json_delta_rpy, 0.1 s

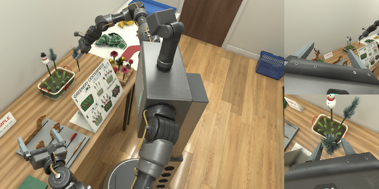R 500 -558 259, 58 14 -80, 27 -96 2, 60. L 513 245 513, 57 -82 -7, -79 -53 -30, 110. Base. Camera 262 736 1295, -13 -68 -72, -99 5 14

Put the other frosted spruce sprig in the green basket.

{"right": {"position": {"x": 16.2, "y": 17.7, "z": 0.0}, "rotation": {"roll": 0.1, "pitch": -0.9, "yaw": -0.3}, "grip": 0.49}}
